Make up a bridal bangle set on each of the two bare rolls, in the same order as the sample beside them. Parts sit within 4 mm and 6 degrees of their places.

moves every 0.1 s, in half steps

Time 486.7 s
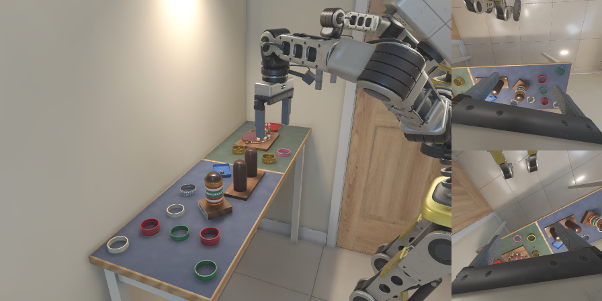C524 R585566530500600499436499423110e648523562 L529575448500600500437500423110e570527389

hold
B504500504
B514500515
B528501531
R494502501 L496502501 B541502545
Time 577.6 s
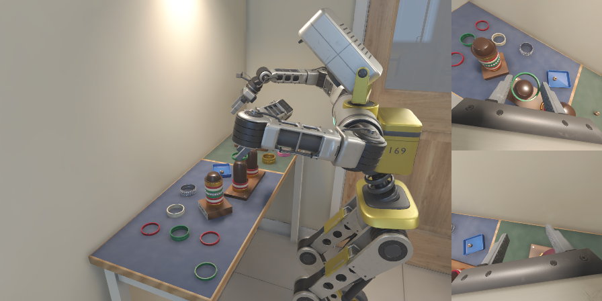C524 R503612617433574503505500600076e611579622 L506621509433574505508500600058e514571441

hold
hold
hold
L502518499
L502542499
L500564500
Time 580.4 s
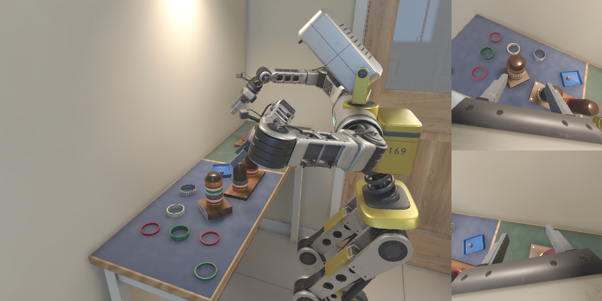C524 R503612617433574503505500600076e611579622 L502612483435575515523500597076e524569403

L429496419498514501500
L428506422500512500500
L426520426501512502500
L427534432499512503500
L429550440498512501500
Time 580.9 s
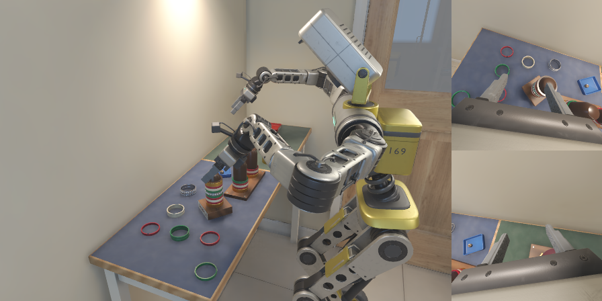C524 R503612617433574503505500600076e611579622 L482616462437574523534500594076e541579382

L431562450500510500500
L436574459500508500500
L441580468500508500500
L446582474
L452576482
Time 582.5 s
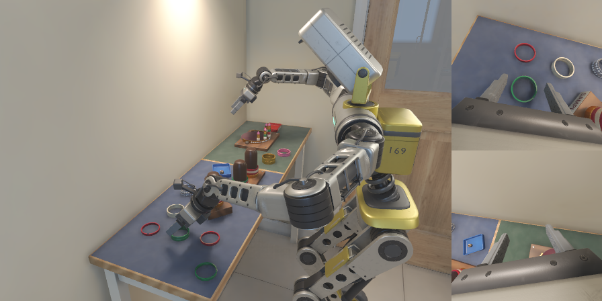C524 R503612617433574503505500600076e611579622 L458651449439575528541500591076e538589383

L501530497
L502518499
L500508500
L500504500
hold
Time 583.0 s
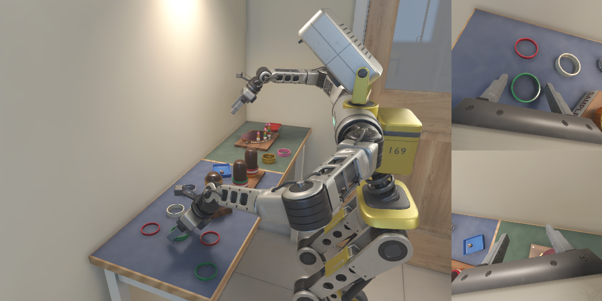C524 R503612617433574503505500600076e611579622 L458655449439575528541500591076e538590384

L500500500500500500480
hold
hold
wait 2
L501500502500500500497
hold
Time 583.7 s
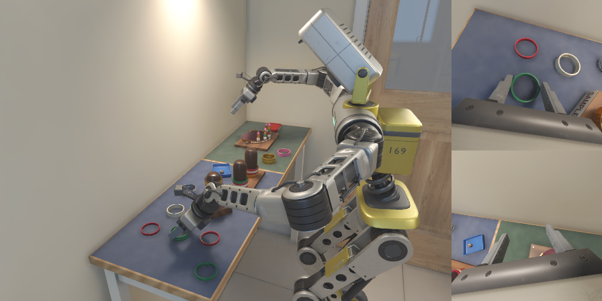C524 R503612617433574503505500600076e611579622 L458655449439575528541500591058e538590384

hold
hold
L503480501
L509458504
L520430512
L528410519
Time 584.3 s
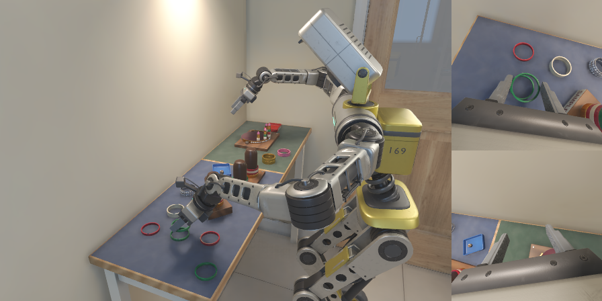C524 R503612617433574503505500600076e611579622 L460646450439575528541500591058e540588382

L533400526
L538400530
L543408541
L548418550
L553434565e477468521
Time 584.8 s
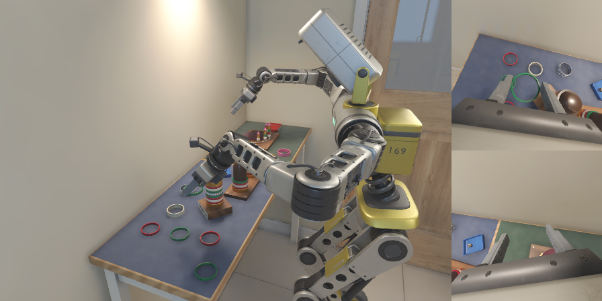C524 R503612617433574503505500600076e611579622 L471621460439574527541500591058e540582382

L558450578
L558466587
L557478590
L557488594
L557494597
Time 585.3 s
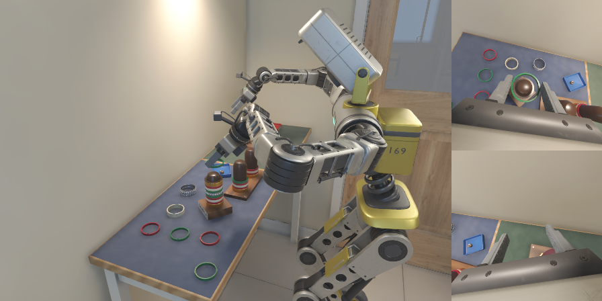C524 R503612617433574503505500600076e611579622 L487612483439574527541500591058e528574396

L556500595e450470595
L556506595e456472602
L556510595e462478610
L556510595
L554512596
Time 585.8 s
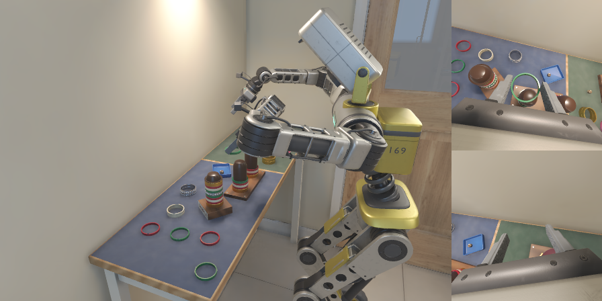C524 R503612617433574503505500600076e611579622 L502613509439574527541500591058e516567425

L556514595
L553518590
L548520581
L538520566
L530520550
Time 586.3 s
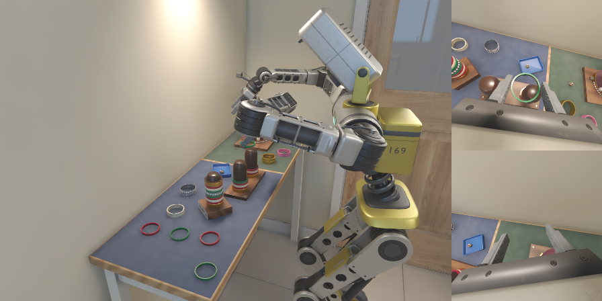C524 R503612617433574503505500600076e611579622 L515618532439574527541500591058e516568454

L520518530
L511512517
L504506507
hold
L500500500
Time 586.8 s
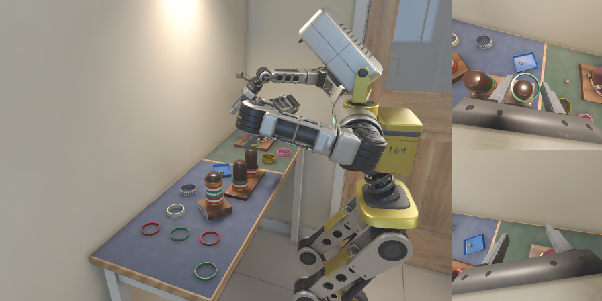C524 R503612617433574503505500600076e611579622 L518621537439574528541500591058e517569459

hold
hold
L500518500
L500542500
L500564500
L500576500
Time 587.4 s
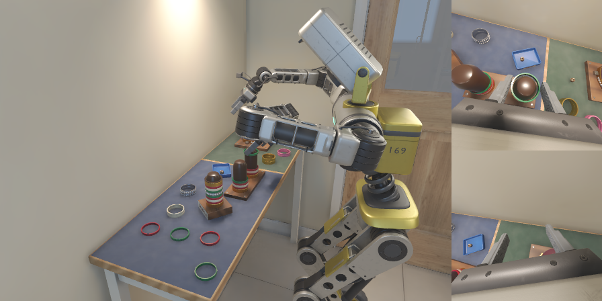C524 R503612617433574503505500600076e611579622 L518631537439574528541500591058e516573461

L502578499
L502568499
L500544500
L500520500500500500517
L500506500
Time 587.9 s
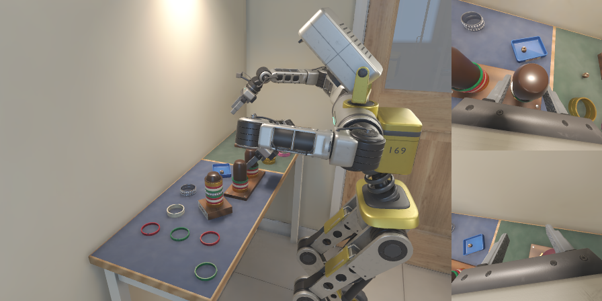C524 R503612617433574503505500600076e611579622 L518643537439574528541500591075e516582463

L500502500
hold
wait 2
L514490493
L530478484
L543458474
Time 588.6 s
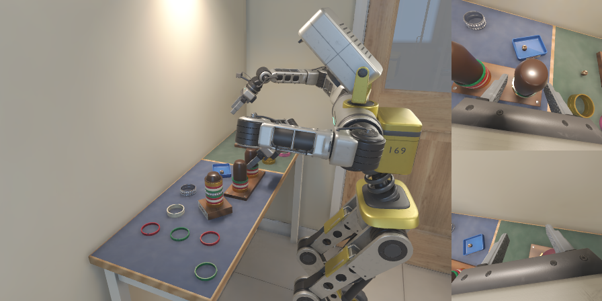C524 R503612617433574503505500600076e611579622 L522641535439574528541500591075e516581463

L548442462
L531434459
L503434462497496499500
L467438465496494497500
L437440469498492496500
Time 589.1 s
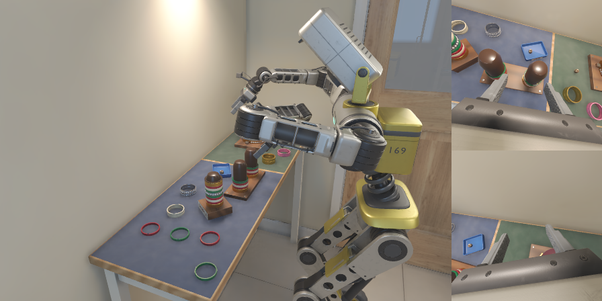C524 R503612617433574503505500600076e611579622 L525625525439575526539500592075e515571455

L417450473500488496500
L407464476498486496500
L401482474498486496500
L400500475499486494500
L401522474499486494500
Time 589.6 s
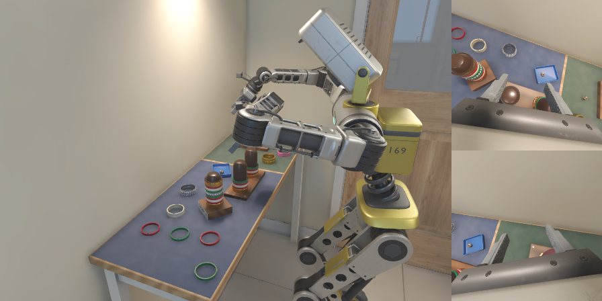C524 R503612617433574503505500600076e611579622 L500617518440578517528500596075e514570439

L406538474498486496500e497520477
L411550476498486496500
L416556480500486496500
L418564484500486496500
L418566486500486496500
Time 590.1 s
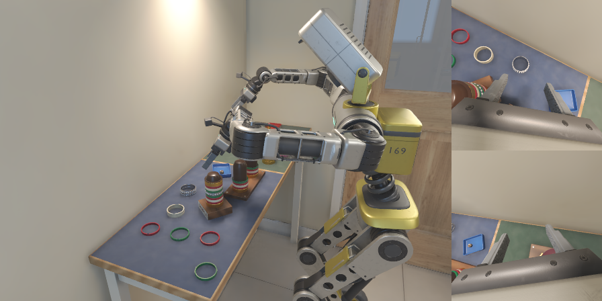C524 R503612617433574503505500600076e611579622 L478629512442581509516500599075e513578436

L426562491500490496500
L435558495499492498500
L445550499499494498500
L459540503
L474526502
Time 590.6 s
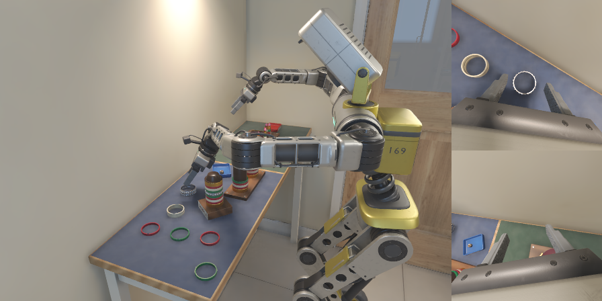C524 R503612617433574503505500600076e611579622 L459645510445583504508500600075e512587441

L485516501
L492508502
hold
hold
hold
hold
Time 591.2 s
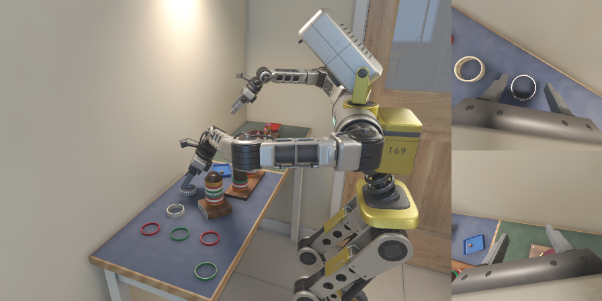C524 R503612617433574503505500600076e611579622 L457648511444583504508500600075e512588442

L501518497
L501534497
L501534497
L501520502
L501508502
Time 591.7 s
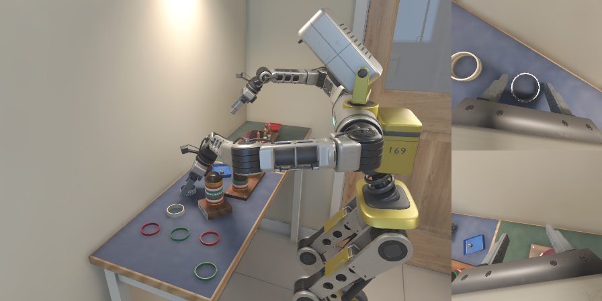C524 R503612617433574503505500600076e611579622 L457654510444583504508500600075e512592442

hold
hold
L500500500500500500480
hold
hold
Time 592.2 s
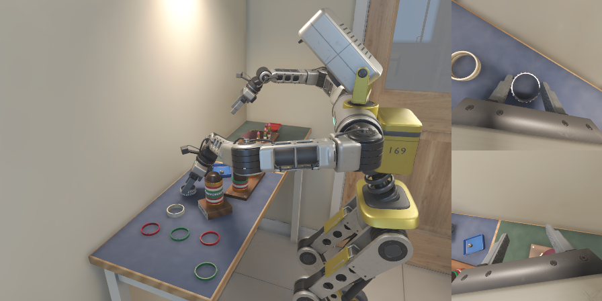C524 R503612617433574503505500600076e611579622 L457654510444583504508500600058e512592442

hold
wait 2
L507484501
L518466504
L541448510e497464490
L564438515500502500500e500458491
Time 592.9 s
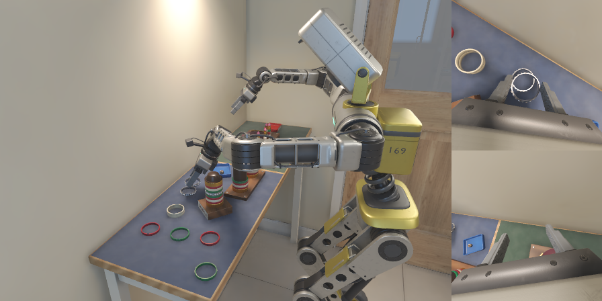C524 R503612617433574503505500600076e611579622 L464646512444583505508500600058e512588441

L577436519500508500500e501462488
L583442522500510500500e502466495
L585446526500512500500e503464505
L586448532499512498500
L584448538499512498500
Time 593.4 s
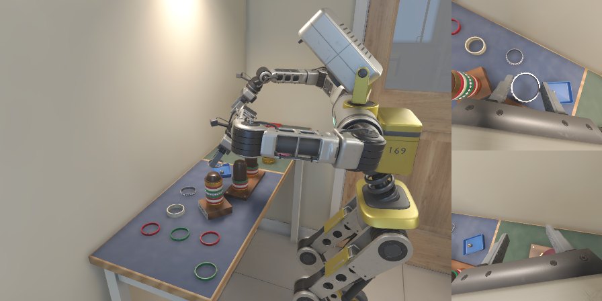C524 R503612617433574503505500600076e611579622 L486630519445583510518500598058e512578441

L585452542500512500500
L584454545500510500500
L583458547500506500500
L578466547500504500500
L574478543
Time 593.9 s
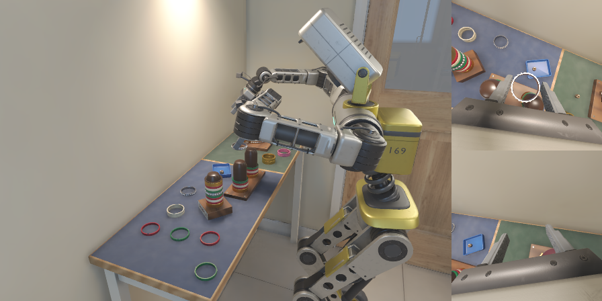C524 R503612617433574503505500600076e611579622 L508619531445583514525500597058e515571454

L562492533
L549506525
L531512516
L518512509
L506508504
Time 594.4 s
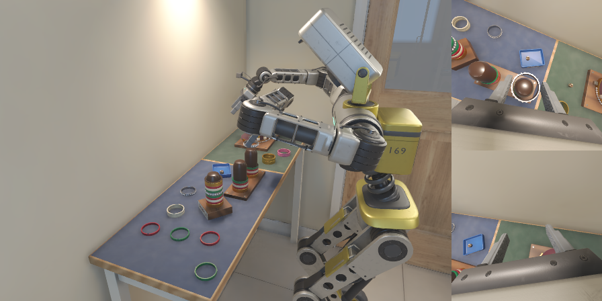C524 R503612617433574503505500600076e611579622 L518621536445583514525500597058e517570463

hold
hold
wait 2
L500520500
L500540500
L500558500
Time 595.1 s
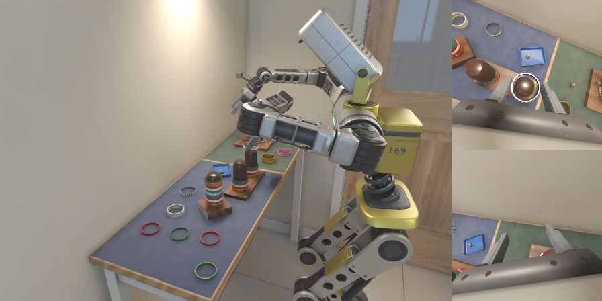C524 R503612617433574503505500600076e611579622 L518624536446583514525500597058e517573464

L500568500
L500568500
L500558500
L500538500
L500520500499500498518
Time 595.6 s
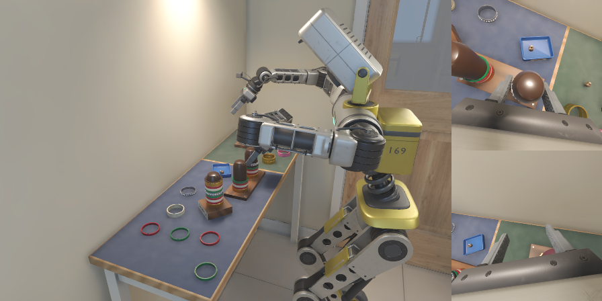C524 R503612617433574503505500600076e611579622 L518641536445583514525500597058e516581465

L500508500
L500502500500500500500
hold
hold
hold
L515490494e502488504
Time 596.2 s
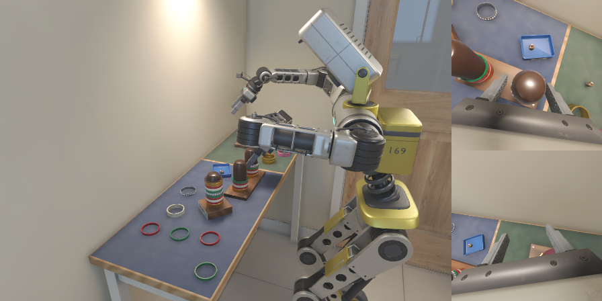C524 R503612617433574503505500600076e611579622 L518642536446583514525500597076e516582465

L533476490e505478504
L549458482
L553446475500498500500
L532438470500496500500
L504440469500496500500
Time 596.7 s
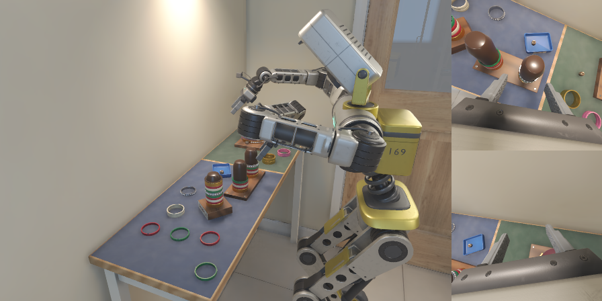C524 R503612617433574503505500600076e611580622 L529630531445583514524500597076e517574465

L467440467499494498500
L436444468499494498500
L415456470500494500500
L404472471500492500500
L399492469500492500500
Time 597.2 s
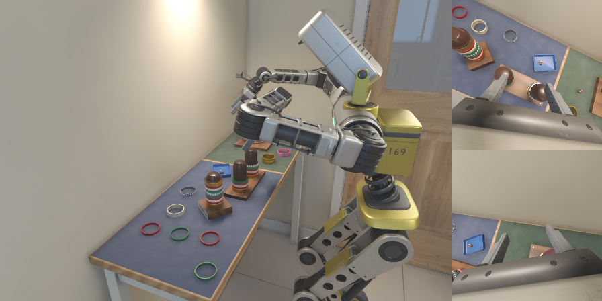C524 R503612617433574503505500600076e611580622 L511617522445583510518500598076e515569450

L399510469500492500500
L403528469501492502500
L408542471501492502500
L412556473498492501500
L417564478498494501500
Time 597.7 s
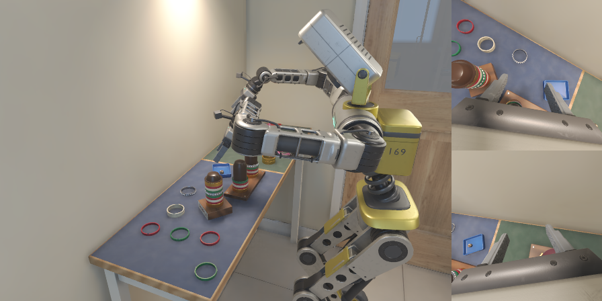C524 R503612617433574503505500600076e611580622 L485626514445583506511500599076e513576439

L418566481501494502500e495534491
L419566483e496532497
L425566489500498500500e498534501
L432562494e498536510
L445552499e499530516
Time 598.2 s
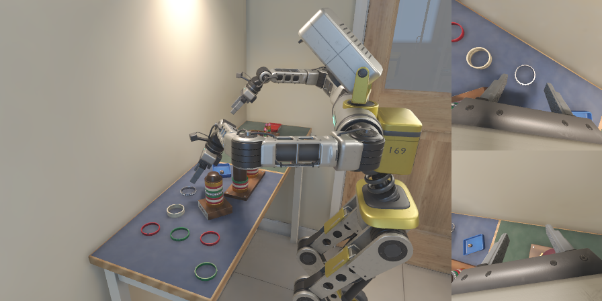C524 R503612617433574503505500600076e611579622 L464643510445583504507501600076e512586439

L460540500
L474528502
L483516502
L492508502
L498502501
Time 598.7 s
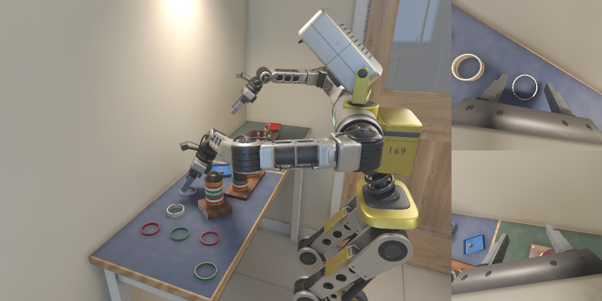C524 R503612617433574503505500600076e611579622 L457650510445583504508500600076e512590442

hold
hold
hold
L500518500
L500534500
L501534502
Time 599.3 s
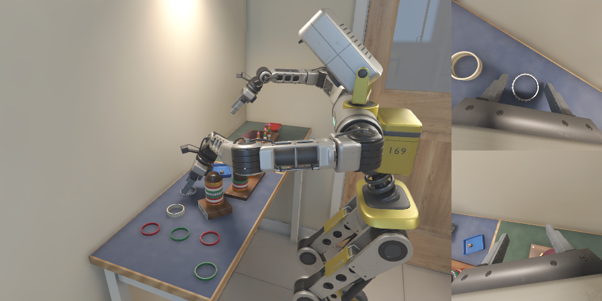C524 R503612617433574503505500600076e611579622 L457654510444583504507501600076e512592442

L501520502
L500508500
L500502500
L500500500500500500479
hold
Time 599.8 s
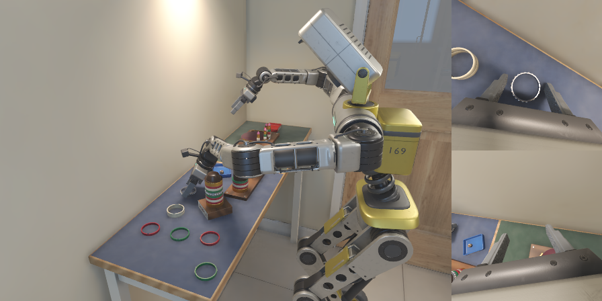C524 R503612617433574503505500600076e611579622 L457657510444583504508500600065e512594443

hold
hold
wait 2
L504484500
L512464501
L531442500
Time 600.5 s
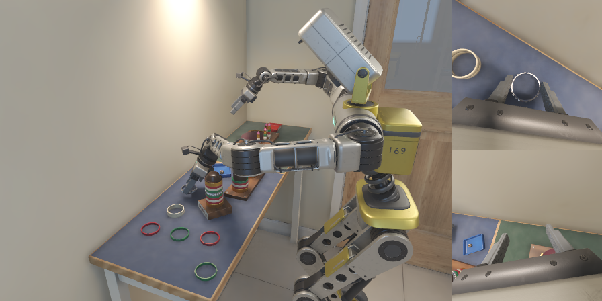C524 R503612617433574503505500600076e611579622 L458653510444583504508500600058e512592442

L553428498
L568424497500500500500e501452475
L575426497e502452479
L578428498e503456485
L578428498
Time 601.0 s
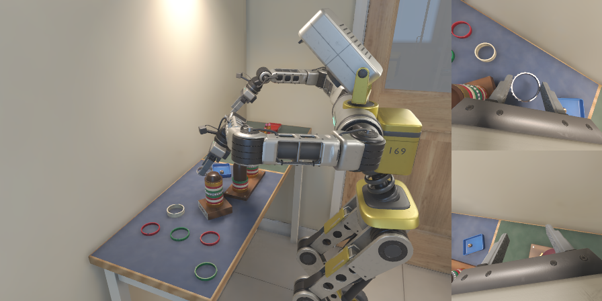C524 R503612617433574503505500600076e611579622 L476633510444583504508500600058e512580436

L580430499
L582436498
L582450498
L580466497
L569490498
